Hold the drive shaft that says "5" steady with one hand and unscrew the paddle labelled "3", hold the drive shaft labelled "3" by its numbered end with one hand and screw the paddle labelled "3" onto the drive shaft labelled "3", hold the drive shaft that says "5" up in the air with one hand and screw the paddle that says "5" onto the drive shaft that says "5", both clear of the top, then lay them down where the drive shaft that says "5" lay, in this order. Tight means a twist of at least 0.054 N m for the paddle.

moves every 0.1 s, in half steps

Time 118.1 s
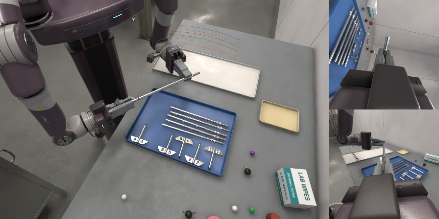C555 R473634354587498549549485414009e416569342 L524633380550503413501400498009e501564423

R501498502592500551500
R501498502592500551500
R501498502592500551500
R502496504592502551500
R502496504590502552500
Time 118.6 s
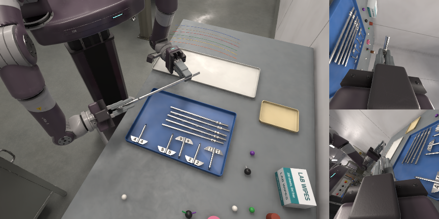C555 R473634354587499549535572440009e416568340 L524633380550503413501400498009e501564423

R503498501589502551500
R503500501585502546500
R501498502573502541500
R497498499544502524500
R494498497516502510500
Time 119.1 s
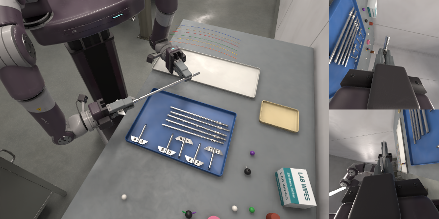C555 R473634354587499549502600499009e417567339 L524633380550503413501400497009e501564423

hold
R495498498
hold
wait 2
R499498503500500500500
hold
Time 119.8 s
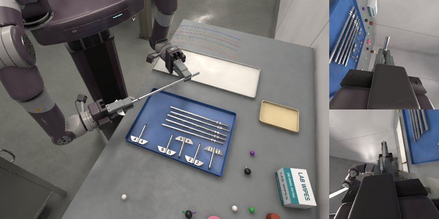C555 R472634354587499549501600501009e416568339 L523633380550503413501400497009e501565423

hold
hold
R499498503
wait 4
R498498501500500500540
R498498501500500500540
R499498503500500500540
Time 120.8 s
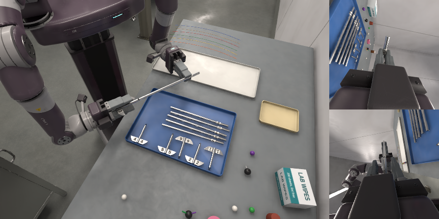C555 R472634354587499549501600501038e416568339 L524633380549503413501400497009e501565423

R499498503500500500540
R499498503500500500540
hold
hold
hold
R497494506
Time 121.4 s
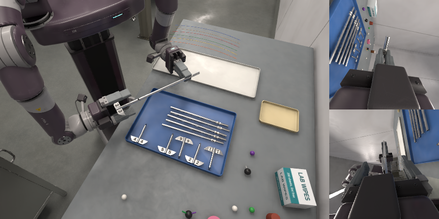C555 R472634354587499549501600501093e416567339 L524633380549503413501400497009e501565423

R490486512 L498498501496500502500
R484474522
R481460528
R482446530497500499500
R483436529496500497500
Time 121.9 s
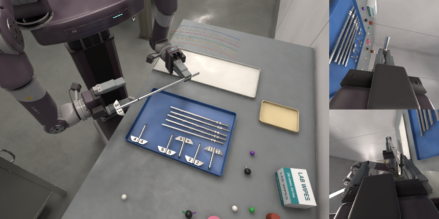C555 R468625359588499548501600500093e415558340 L523633380549502413501400498009e501565423

R492434515495498496500
R503434494495498496500
R516446474495498496500 L499498503
R525464458494500497500
R530488449
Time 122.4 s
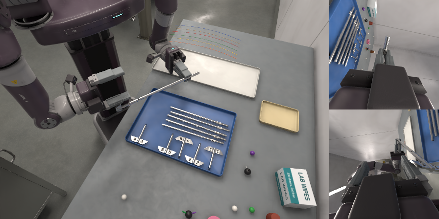C555 R472612354588499548503600495093e415546342 L523633380550502413501400498009e501565423

R528514449495500496500
R521538462495500496500
R514556479494500497500
R501562502495502498500
R488560524495502498500 L499496503
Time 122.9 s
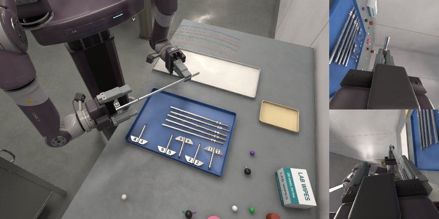C555 R475624348587499549506599491093e417558339 L523633380549502413500400497009e501565423

R477546543495502498500
R469528557495502498500
R466500560495500498500
R468474555494500497500
R476454541
